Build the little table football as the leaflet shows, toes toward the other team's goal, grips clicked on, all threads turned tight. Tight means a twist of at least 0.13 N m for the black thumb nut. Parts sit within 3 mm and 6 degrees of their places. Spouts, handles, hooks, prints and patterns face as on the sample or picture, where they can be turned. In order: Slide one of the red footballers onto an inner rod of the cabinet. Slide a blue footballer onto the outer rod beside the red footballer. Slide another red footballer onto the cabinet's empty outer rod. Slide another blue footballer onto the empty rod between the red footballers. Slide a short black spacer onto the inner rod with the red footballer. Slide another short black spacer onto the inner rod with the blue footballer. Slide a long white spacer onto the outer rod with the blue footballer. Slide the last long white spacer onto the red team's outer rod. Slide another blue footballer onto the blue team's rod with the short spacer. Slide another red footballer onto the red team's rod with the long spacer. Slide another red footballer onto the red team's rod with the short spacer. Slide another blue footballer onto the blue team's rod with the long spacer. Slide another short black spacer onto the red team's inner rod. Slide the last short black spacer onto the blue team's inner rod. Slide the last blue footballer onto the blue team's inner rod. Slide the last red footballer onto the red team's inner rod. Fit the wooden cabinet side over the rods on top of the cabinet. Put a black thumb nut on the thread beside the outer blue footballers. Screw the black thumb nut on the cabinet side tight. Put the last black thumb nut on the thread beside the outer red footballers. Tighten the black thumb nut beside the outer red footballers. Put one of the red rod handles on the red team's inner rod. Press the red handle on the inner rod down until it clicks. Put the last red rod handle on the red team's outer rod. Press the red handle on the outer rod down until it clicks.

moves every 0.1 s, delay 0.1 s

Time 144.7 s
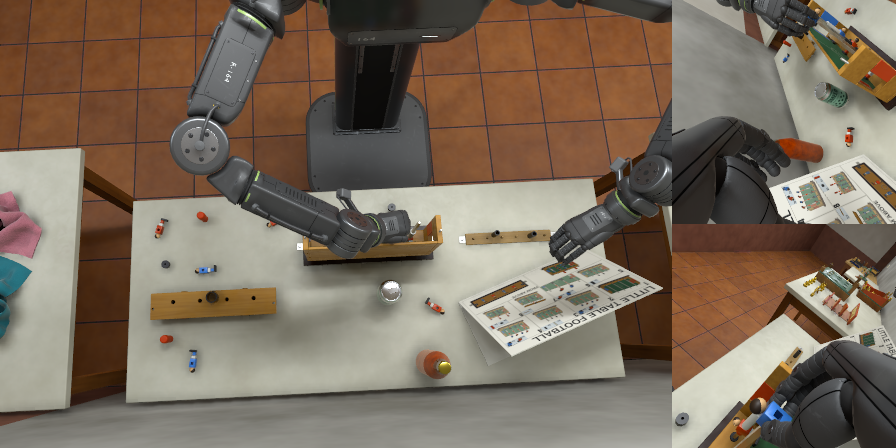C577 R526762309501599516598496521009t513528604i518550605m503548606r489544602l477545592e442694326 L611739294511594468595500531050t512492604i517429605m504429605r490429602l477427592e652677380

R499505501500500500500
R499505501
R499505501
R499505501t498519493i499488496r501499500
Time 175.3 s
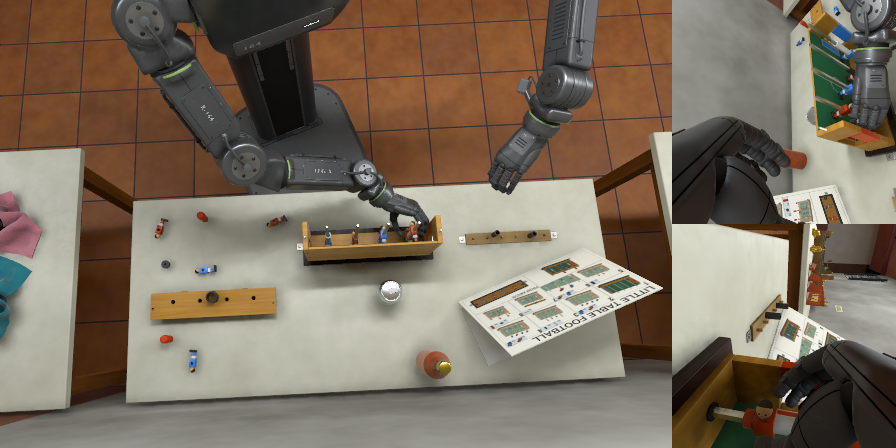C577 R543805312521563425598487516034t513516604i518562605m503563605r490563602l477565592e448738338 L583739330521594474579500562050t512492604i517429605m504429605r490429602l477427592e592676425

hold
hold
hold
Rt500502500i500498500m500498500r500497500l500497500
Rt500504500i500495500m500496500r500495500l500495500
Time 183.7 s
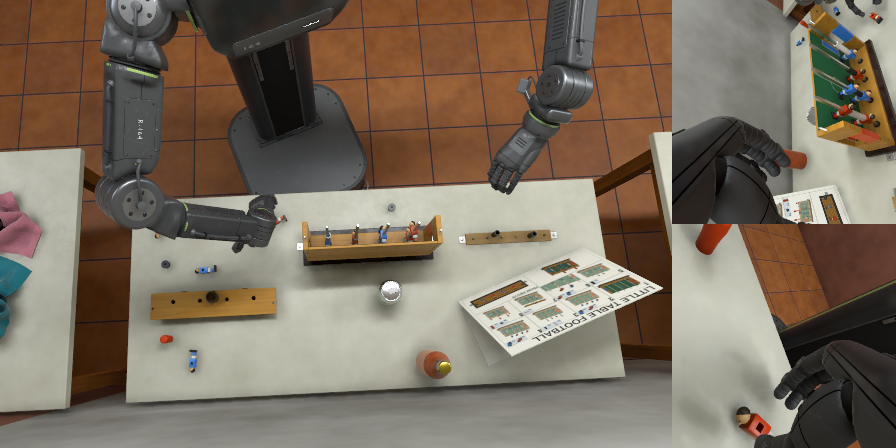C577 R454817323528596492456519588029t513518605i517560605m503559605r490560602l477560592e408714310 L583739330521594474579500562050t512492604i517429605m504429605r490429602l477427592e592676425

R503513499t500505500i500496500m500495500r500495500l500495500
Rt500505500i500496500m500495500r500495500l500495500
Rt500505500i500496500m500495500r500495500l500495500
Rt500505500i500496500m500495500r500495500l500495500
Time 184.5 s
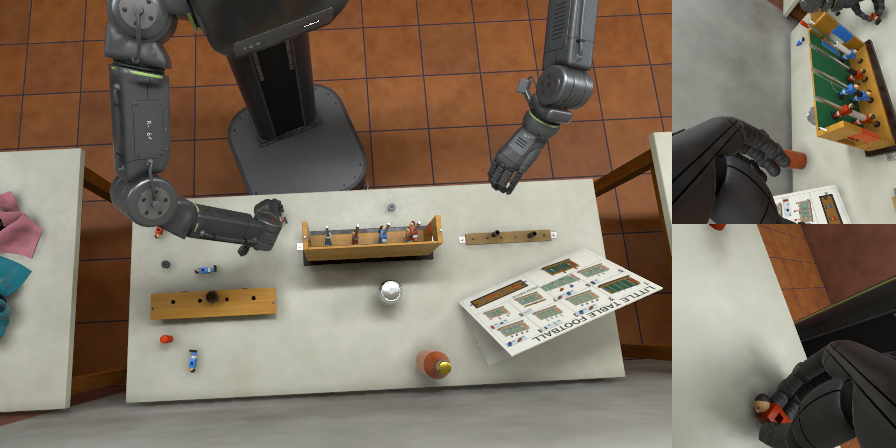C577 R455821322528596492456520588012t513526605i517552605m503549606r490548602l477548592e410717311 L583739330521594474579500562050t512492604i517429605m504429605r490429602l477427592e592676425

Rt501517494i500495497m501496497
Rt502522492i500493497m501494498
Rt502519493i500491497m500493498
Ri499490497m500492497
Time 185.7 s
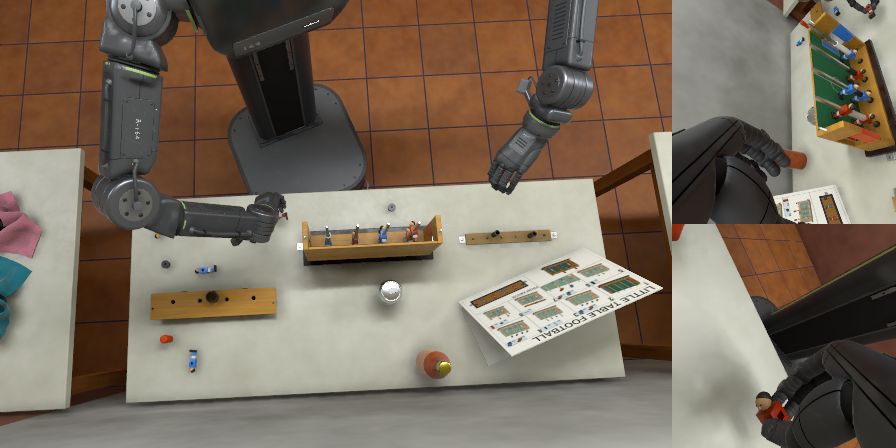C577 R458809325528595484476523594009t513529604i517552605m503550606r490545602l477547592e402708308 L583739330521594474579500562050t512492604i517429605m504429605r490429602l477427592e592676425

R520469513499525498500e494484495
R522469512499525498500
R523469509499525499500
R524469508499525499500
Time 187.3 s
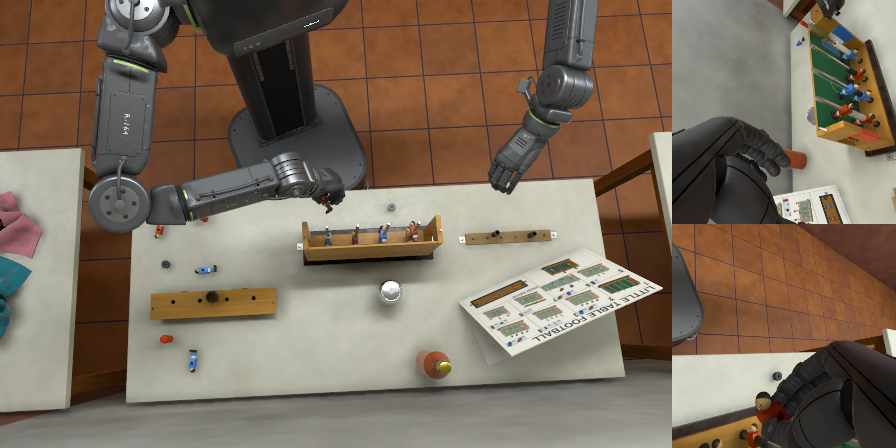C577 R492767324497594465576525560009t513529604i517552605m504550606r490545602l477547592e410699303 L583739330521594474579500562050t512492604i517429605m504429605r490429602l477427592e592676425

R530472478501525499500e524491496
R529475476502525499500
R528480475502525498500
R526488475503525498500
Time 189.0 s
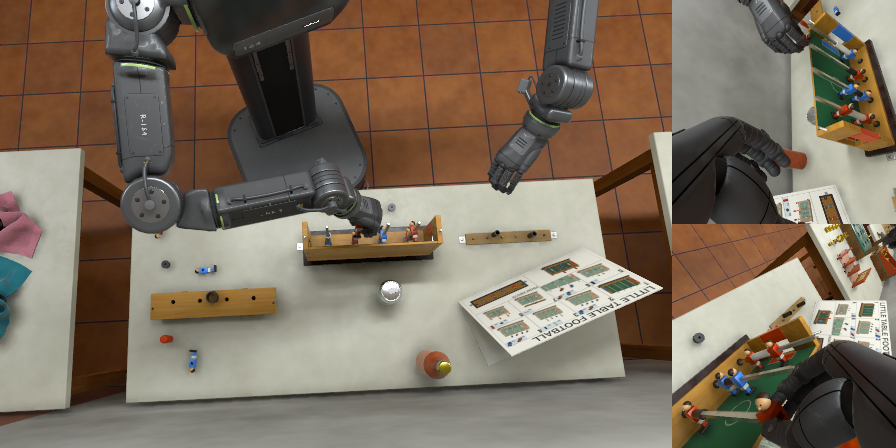C577 R509761309485596475598518511009t513529604i517552605m504550606r490545602l477547592e421701303 L583739330521594474579500562050t512492604i517429605m504429605r490429602l477427592e592676425

R498506501499499498500
R499505501
R499505501
R499505500500500500500
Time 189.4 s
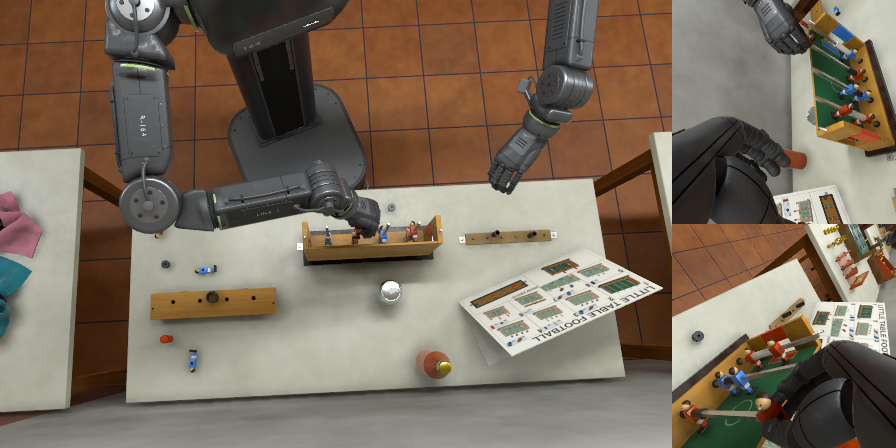C577 R509763309487596474598516511009t513529604i517552605m504550606r490545602l477547592e420702304 L583739330521594473579500562050t512492604i517429605m504429605r490429602l477427592e592676425

R499505500
R499505500
R498504501
R498503501
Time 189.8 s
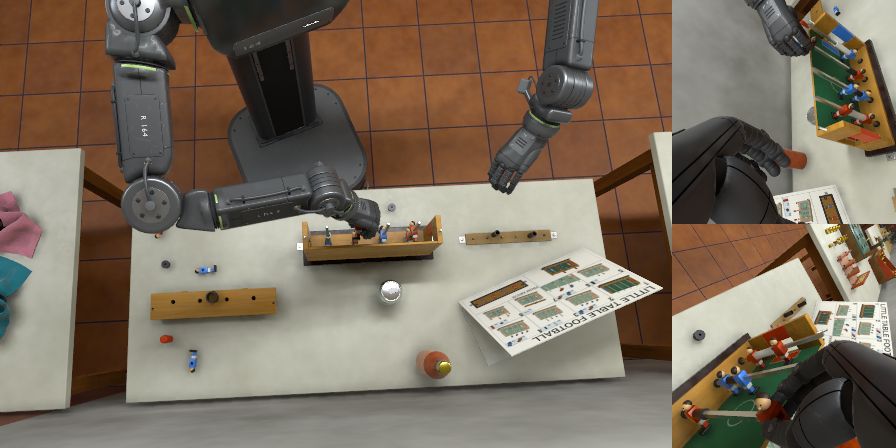C577 R509765309487596474598516511009t513529604i517552605m504550606r490545602l477547592e420703304 L583739330521594474579500562050t512492604i517429605m504429605r490429602l477427592e592676425

hold
hold
hold
R498505501495500498500t501514495m500491495
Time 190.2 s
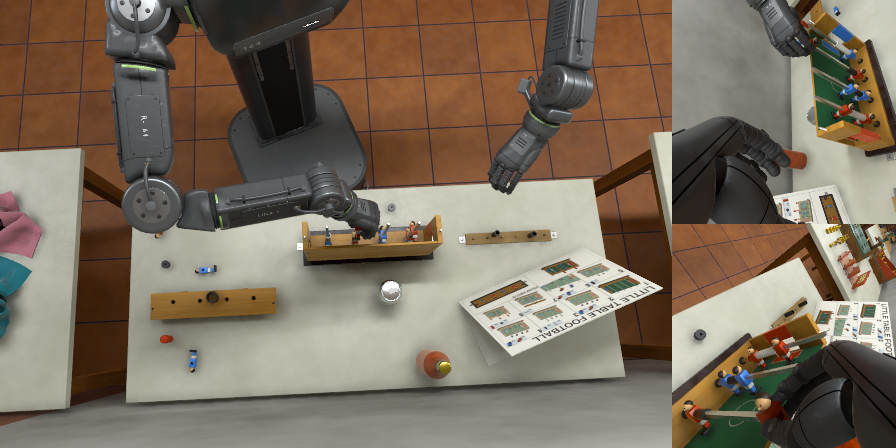C577 R509766309487596474598516511009t513529604i517552605m504550606r490545602l477547592e420703304 L583739330521594473579500562050t512492604i517429605m504429605r490429602l477427592e592676425

R498510502489499496500t501512496i500491497
R498514503483499494500t501511497i500492497m500492496
R497513504479499492500t500510497i500493498m500494497
R497513504477499491500i500494498e495522509
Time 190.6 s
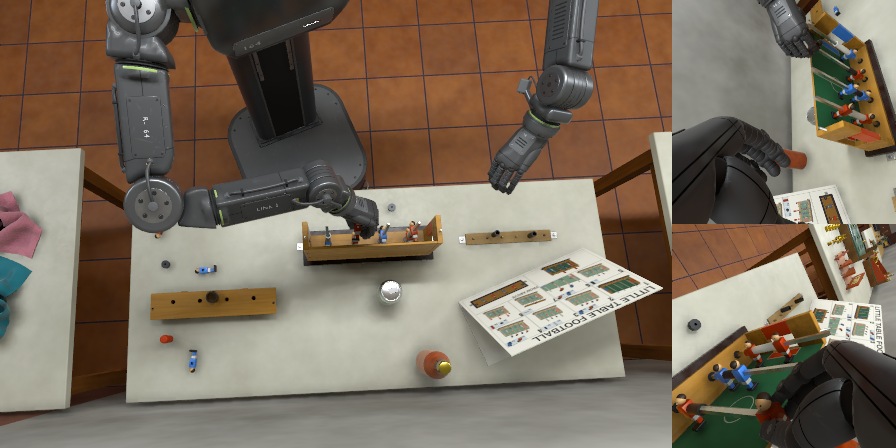C577 R509769309492592463599513510010t514528605i518551605m503549605r490545602l477547592e419706305 L583739330521594473579500562050t512492604i517429605m504429605r490429602l477427592e592676425

R497513504477498491500i500495499
R498514504477498491500t501510497
R498514504477498491500
R498516504477499491500
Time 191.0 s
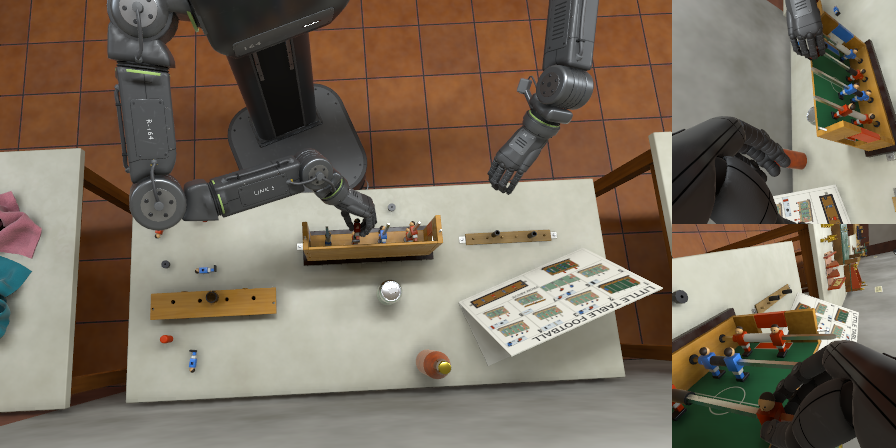C577 R509773309501580440599506510010t513528605i518551605m503550605r490545602l477547592e417714309 L583739330521594473579500562050t512492604i517429605m504429605r490429602l477427592e592676425

R498521503479499492500
R498532503486499494500
R498543502e505524518
R499549501497499499500i499496498
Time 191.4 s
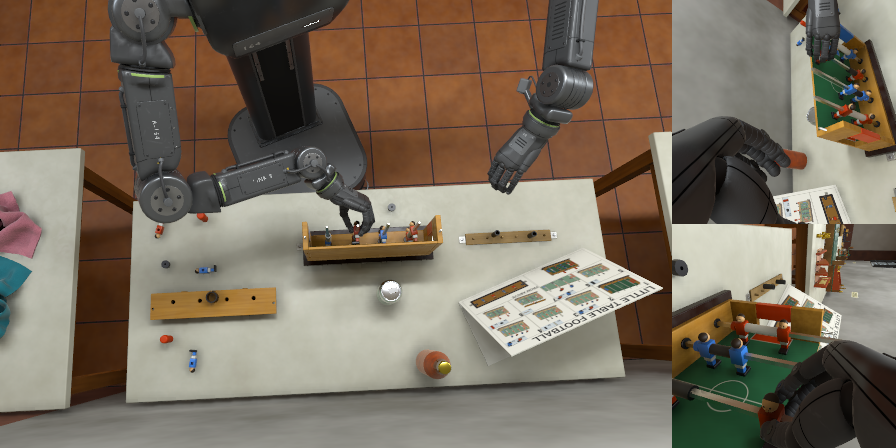C577 R509782309508565424599499510010t513528605i518551605m503550605r490545602l477547592e416725316 L583739330521594473579500562050t512492604i517429605m504429605r490429602l477427592e592676425

R499547501t501509497
R499537501
R499524501
Rm501495498
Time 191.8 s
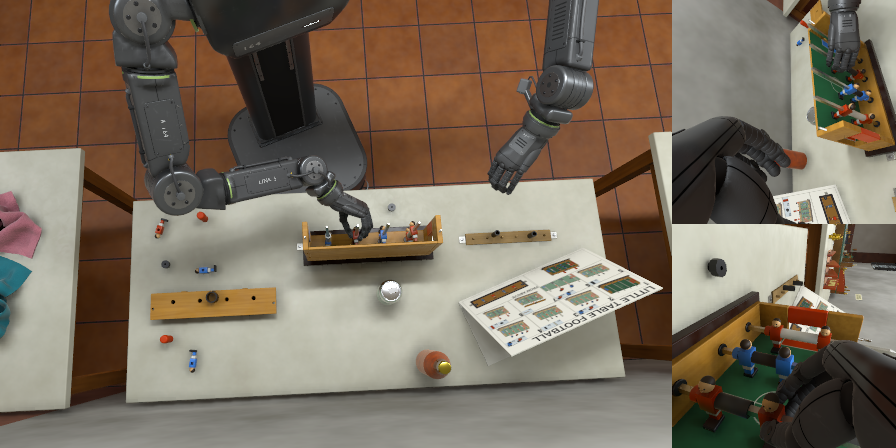C577 R509795309509564424599499511010t513527604i517551604m503549605r490545602l477547592e418730320 L583739330521594474579500562050t512492604i517429605m504429605r490429602l477427592e592676425

R499504501
hold
hold
R499500501502500500500t501507498i500497499m500496498
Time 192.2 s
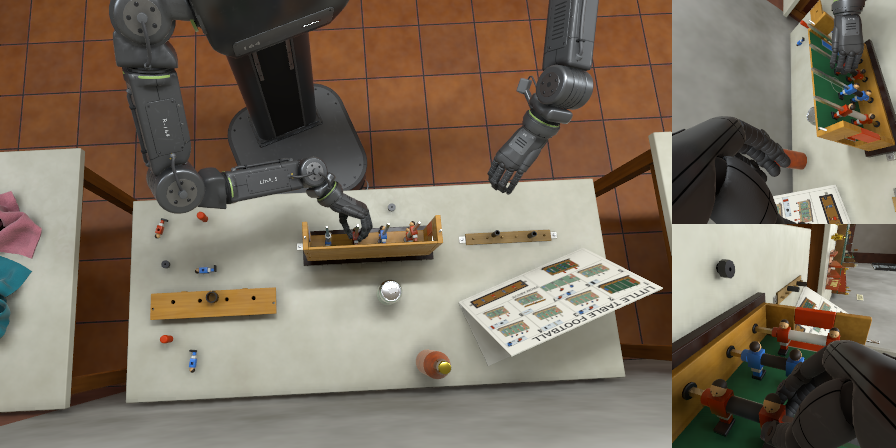C577 R509797309509564424599500511010t513527604i517551604m503550605r490545602l477547592e419731321 L583739330521594473579500562050t512492604i517429605m504429605r490429602l477427592e592676425

Rt500503500i500499500m500499500
R499499501502500500500t500499500i500501500m500501500r500501500
Ri500502500m500501500r500502500l500502500
R499499500t501498500i500502500m500502500r500503500l500503500
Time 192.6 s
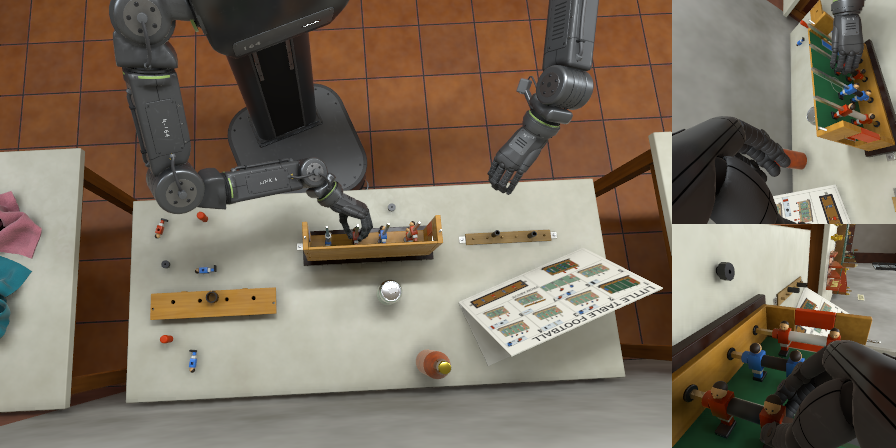C577 R509797310508566425599499511013t512526605i517552605m503551606r490546602l477547592e419731321 L583739330521594474579500562050t512492604i517429605m504429605r490429602l477427592e592676425

R499499501t501498500i500503500m500503500r500503500l500504500
R498496505499500500500t500494500i500506501m500507500r500507500l500507500
R498491512498500500500t500490500i500512501m500512500r500517500l500515500
R498486520t500489500i500511501m500511500r500515500l500514500
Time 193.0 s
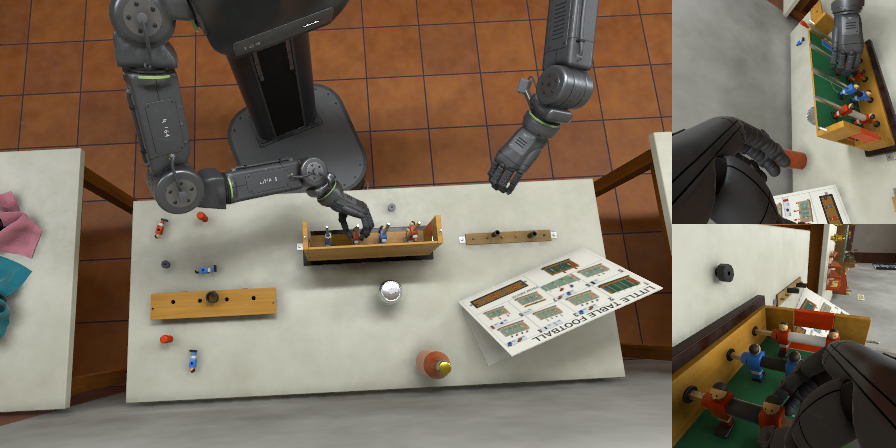C577 R509796311508565425599500511026t513520605i517559605m503558606r490555602l477556592e418731321 L583739330521594474579500562050t512492604i517429605m504429605r490429602l477427592e592676425

R496482526t500493500i500507500l500512500e499501500
R488485528498502499500r500505500e494502502
R478491526497503499500r500502500
R465505517498506499500
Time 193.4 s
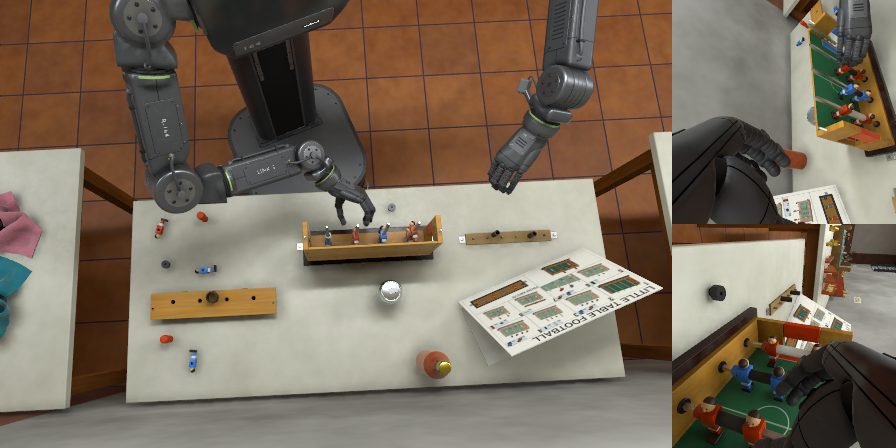C577 R506791319508564423600499509039t513513605i517566605m503565606r490566602l477568592e416732322 L583739330521594473579500562050t512492604i517429605m504429605r490429602l477427592e592676425

R457516508499507500500
R460522498501507500500
R470520493502506500500
R483513493502504500500
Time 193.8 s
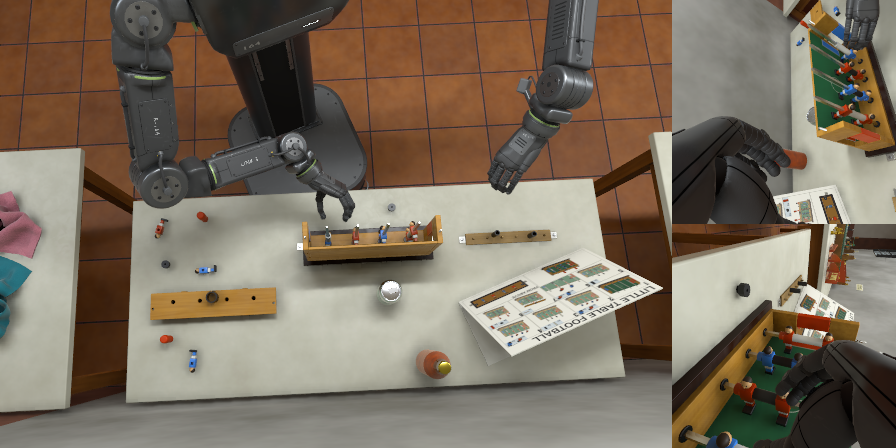C577 R495796321503563423600499503040t513513605i517566605m503565606r490566602l477568592e409734325 L583739330521594473579500562050t512492604i517429605m504429605r490429602l477427592e592676425

hold
hold
hold
hold
R499501498t500503500i500499500m500499500r500497500l500497500
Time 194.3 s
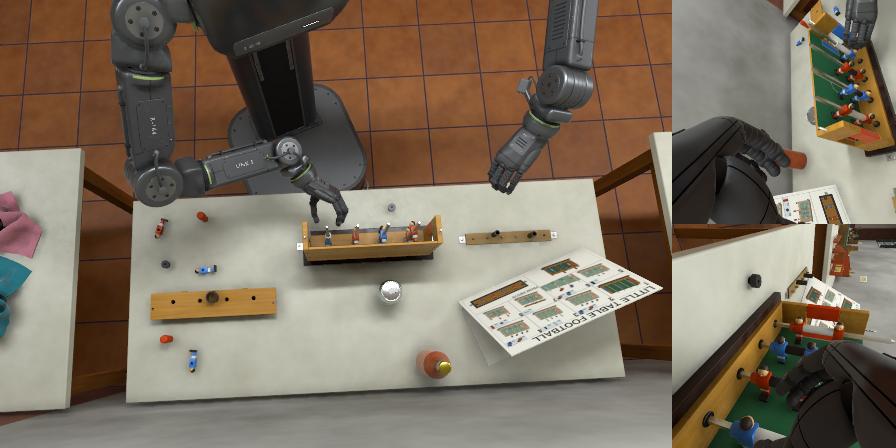C577 R492798319501565424600499500040t513513605i517566605m503565606r490566602l477568592e407734326 L583739330521594474579500562050t512492604i517429605m504429605r490429602l477427592e592676425

R499502495t500508499i500497500m500498499
R499504492500501501500t500502500i500499500m500499500
R499506489t500506499i500496500m500497500e504497496
R499508488t500498500i500499500m500499500
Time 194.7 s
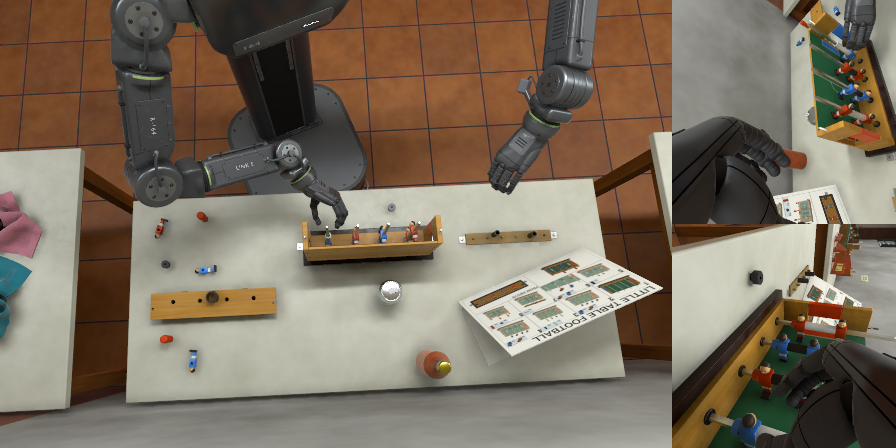C577 R492799317500565424600500500034t513518604i517564605m503564605r490563602l477565592e407734325 L583739330521594473579500562050t512492604i517429605m504429605r490429602l477427592e592676425

R499508488
R499509488
R500508488
R500508488
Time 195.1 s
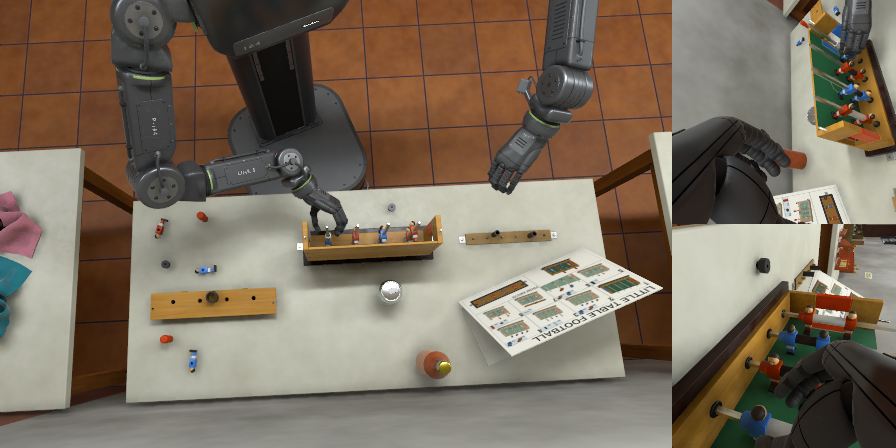C577 R492803313499565424600500499034t512516604i517563605m503563605r490563602l477565592e408734325 L583739330521594474579500562050t512492604i517429605m504429605r490429602l477427592e592676425

R500508488
R499507490
R499505492
hold
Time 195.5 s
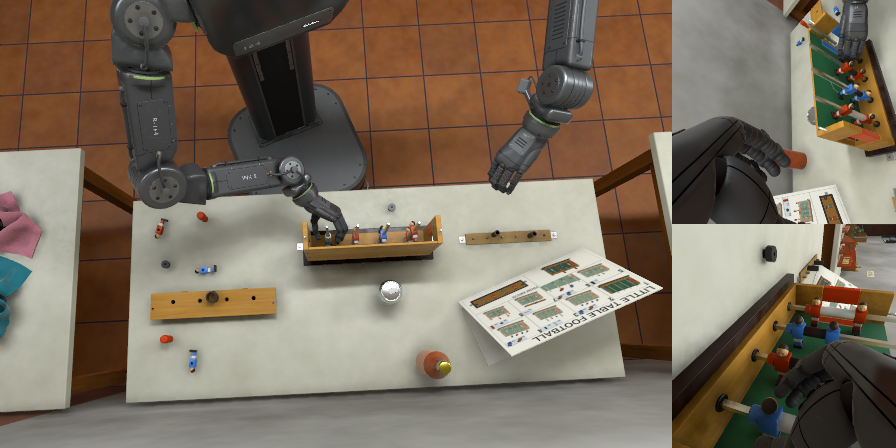C577 R492805309499565424600500499034t512516604i517563605m503563605r490563602l477565592e409734325 L583739330521594474579500562050t512492604i517429605m504429605r490429602l477427592e592676425

hold
R499500500
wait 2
R499500501499499500500t500504500i500495500m500495500r500495500l500496500
hold
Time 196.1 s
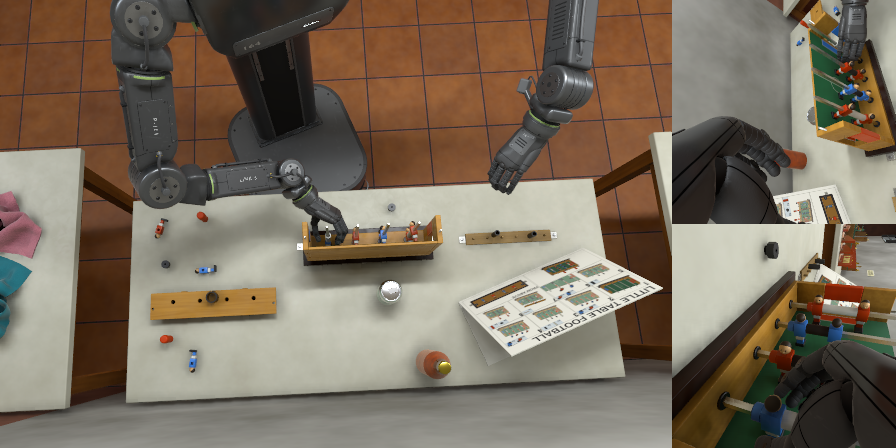C577 R492806309499565424600500499034t512516604i517563605m503563605r490563602l477565592e409734325 L583739330521594474579500562050t512492604i517429605m504429605r490429602l477427592e592676425

Rt500504500i500495500m500495500r500495500l500496500
Rt500504500i500495500m500495500r500495500l500495500
R500500500500500499500i500495500m500495500r500495500l500495500
Rt500504500i500495500m500495500r500494500l500495500
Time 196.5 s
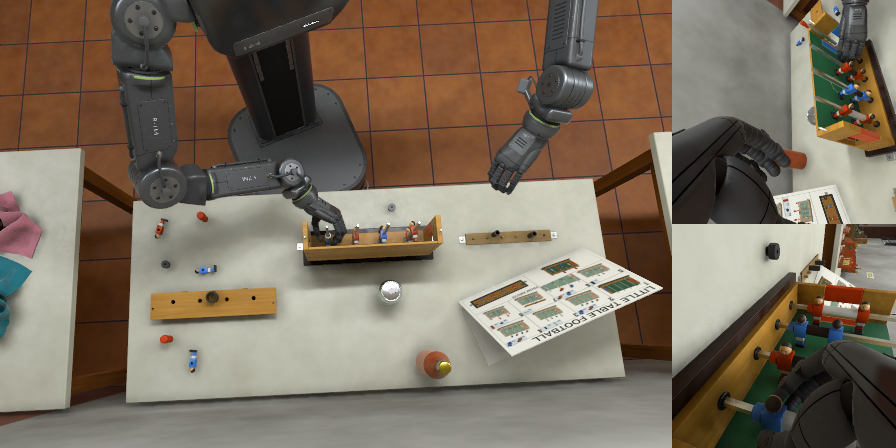C577 R492806309500564423600500500020t513522604i517555605m503555605r490555602l477558592e409734325 L583739330521594474579500562050t512492604i517429605m504429605r490429602l477427592e592676425

Rt500504500i500495500m500495500r500494500l500495500
Rt500504500i500495500m500495500r500494500l500495500
Rt500504500i500494500m500495500r500494500l500494500
Rt500504500i500499500m501500500r500494500l500494500
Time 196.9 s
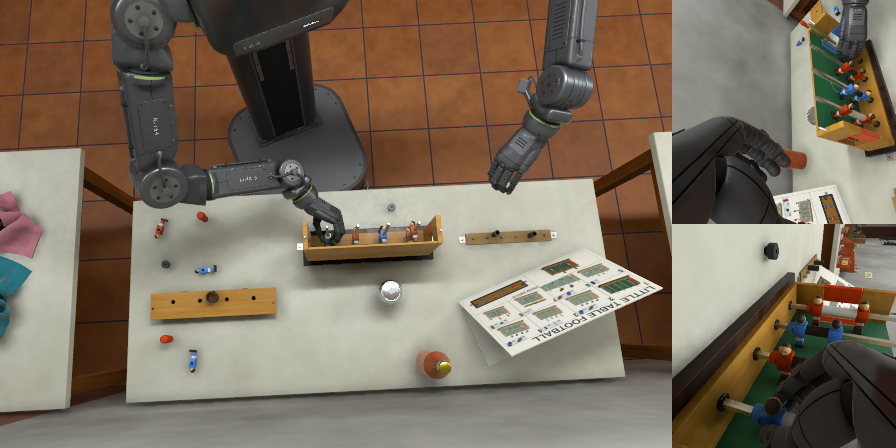C577 R492806309500564423600500500012t513526605i517550606m503550606r490548603l477552592e409734325 L583739330521594474579500562050t512492604i517429605m504429605r490429602l477427592e592676425

Rt500502499i500497499m500499499l500494500
Rt501508498i500495498m500498499
Rt501512496i500492497m500495498
Rt501512496i500492497
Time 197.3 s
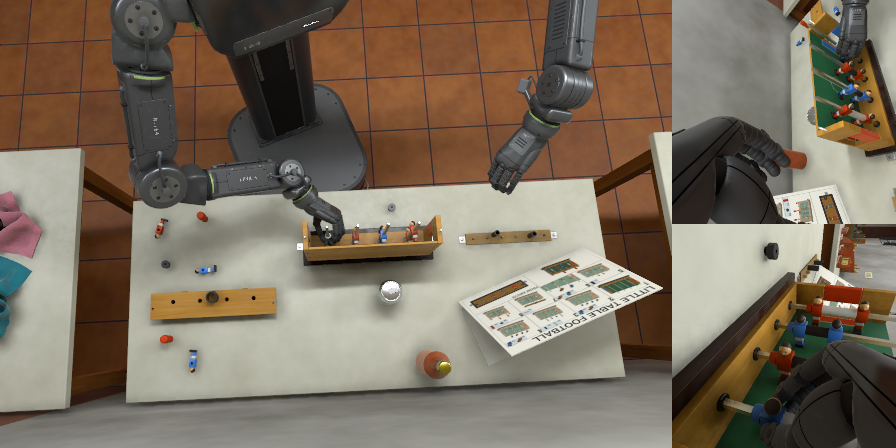C577 R492806309500564423600500500010t513527604i518550606m503550605r490544602l477546592e409734325 L583739330521594474579500562050t512492604i517429605m504429605r490429602l477427592e592676425

Rt501513496i499491497m500494498r500499500l500498500
hold
hold
hold
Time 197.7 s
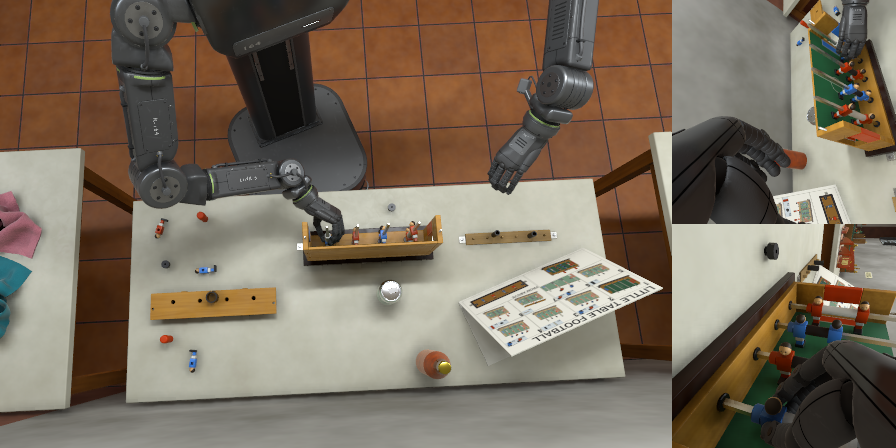C577 R492806309500564423600500500010t513527604i517550606m503550606r490543603l477544592e409734325 L583739330521594473579500562050t512492604i517429605m504429605r490429602l477427592e592676425

R498499501502500500500t501509498i500493498m501496499
Rt500503499i500498499m500499499
R498499500502500500500t500499500i500501500m500501500r500501500l500501500
Ri500501500r500502500l500502500
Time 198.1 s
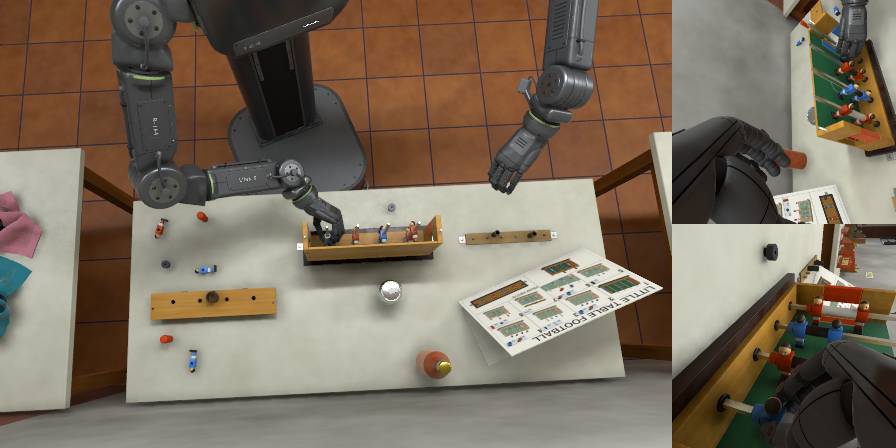C577 R492806309500565424600500500011t513527604i517551606m503551606r490543602l477544592e409734325 L583739330521594474579500562050t512492604i517429605m504429605r490429602l477427592e592676425

Rt500498500i500501500m500501500r500503500l500503500
R499499501t500497500i500502500m500502500r500503500l500503500
R499496506499500500500t500494500i500507499m500507499r500507500l500507500
R499491512498500500500t500489500i500511499m500512499r500517500l500517500
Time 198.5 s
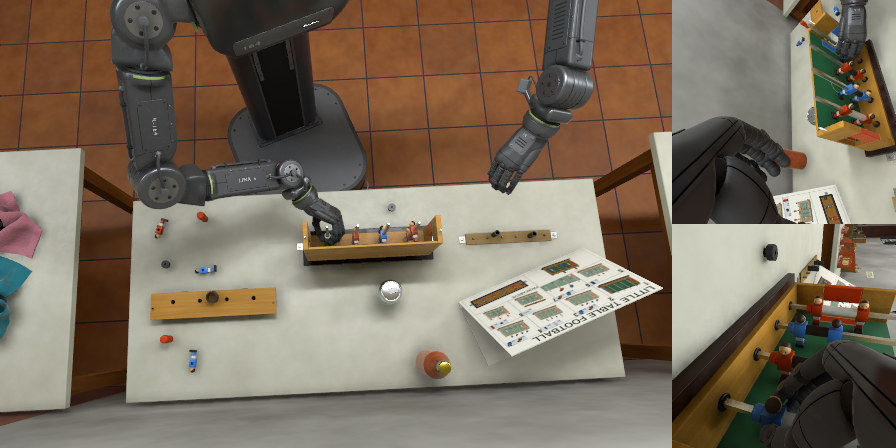C577 R492806309500566425600500500016t513524604i517553606m503553606r490546602l477547592e409733324 L583739330521594473579500562050t512492604i517429605m504429605r490429602l477427592e592676425

R498485521t500485500i500515499m500515499r500521500l500520500e498500500
R498482526t500487500i500513500m500513500l500515500e497500500
R498482525t500492500r500511499l501509499e497500500
R498486520t500497500l500505500e498500501
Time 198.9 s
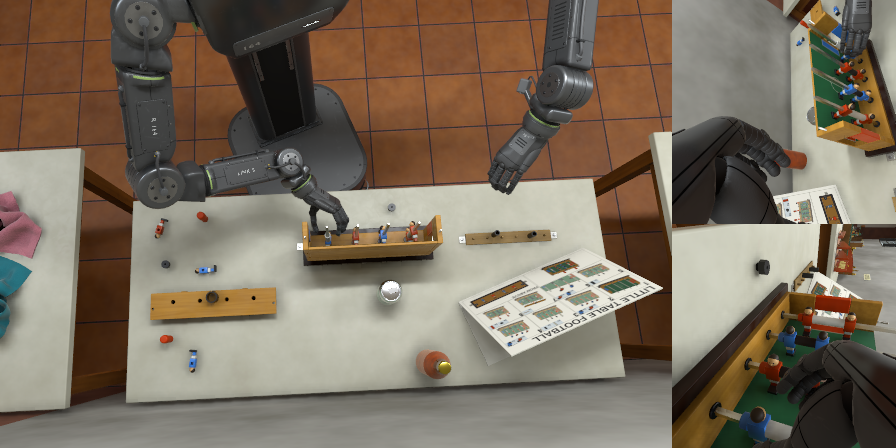C577 R492800316500564424600500500049t512509604i517570605m503570605r490568602l477568592e408734325 L583739330521594473579500562050t512492604i517429605m504429605r490429602l477427592e592676425

R498491512r500503500l500504500
hold
hold
hold
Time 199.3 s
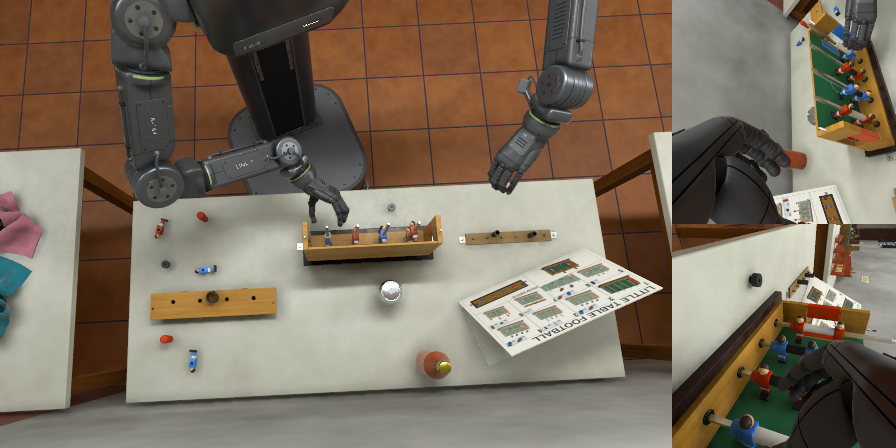C577 R491798319500564423600500500050t512508604i517571605m503571605r489571602l477573592e407734325 L583739330521594474579500562050t512492604i517429605m504429605r490429602l477427592e592676425

R504493506500498499500t500503500i500497500m501497500r500497500l500498500
R512487511500497497500t500505500i500495500m501495500r500495500l500496500
R530482512501495495500t500501500i500499500m501500500l500496500
R547481510501494494500t500506500i500498500m500499500
R559480506500494494500t500502500i500498500m500498500e542501497
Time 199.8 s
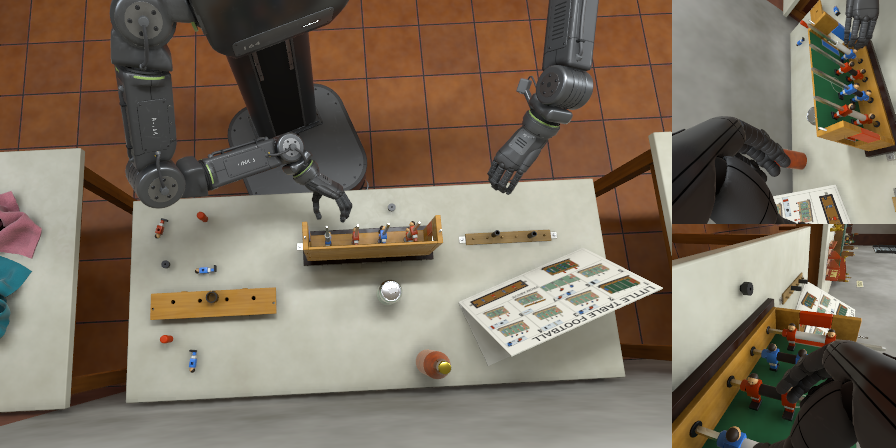C577 R495795322504565424600498503044t513511604i517567605m504568605r489567602l477569592e409734325 L583739330521594474579500562050t512492604i517429605m504429605r490429602l477427592e592676425

R564479505500494495500t500503500m500498500e548499497
R564477503500494495500t501508499i500495500m500497500e550496498
R564476504500495496500t500499500i500499500m500499500e549495501
R563475503500495496500t500498500i500501500e549493503
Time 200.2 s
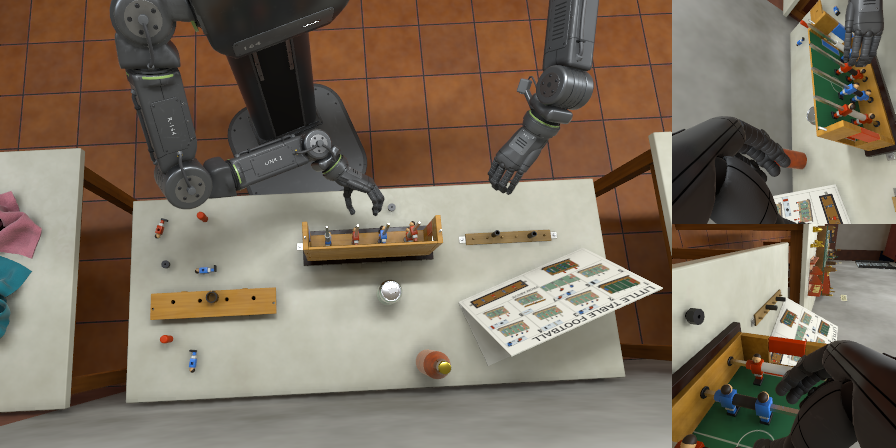C577 R516789323513564424599492509038t513515604i517565605m504566605r489566602l477568592e423734324 L583739330521594474579500562050t512492604i517429605m504429605r490429602l477427592e592676425

R561475502499495496500e548492505
R550481498e539492504
R537488494499497497500e529493504
R520494494
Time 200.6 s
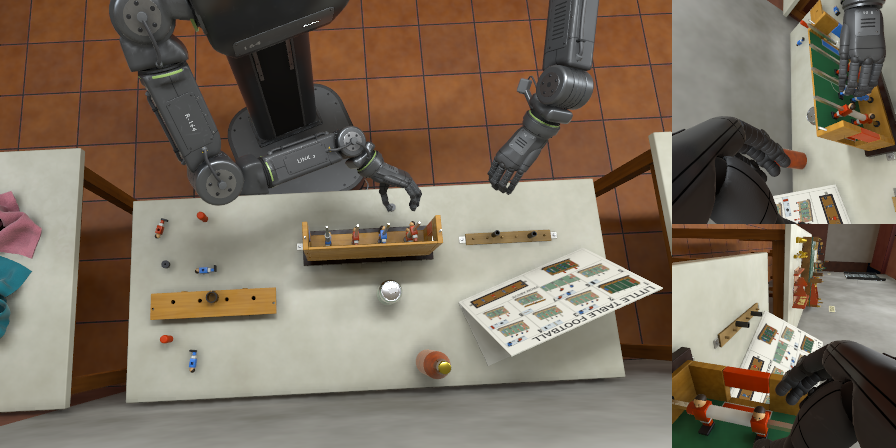C577 R536781324519563425598488515039t513514604i517566605m504566605r489566602l477568592e439732326 L583739330521594474579500562050t512492604i517429605m504429605r490429602l477427592e592676425

hold
hold
hold
R499499501
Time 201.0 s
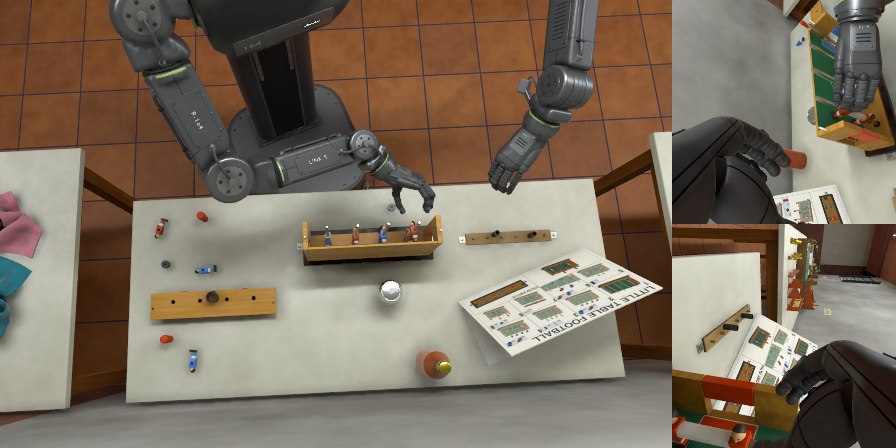C577 R542780322521563425598486516040t513513604i517566605m504566605r489566602l477568592e443731326 L583739330521594474579500562050t512492604i517429605m504429605r490429602l477427592e592676425

hold
R499500499t500501500i500499500r500497500l500497500
R499502497t500506500i500497500m500499500
R499504494t500502500i500498500m500498500l499500500
R500506491501500500500t500503500i500498500l500499500
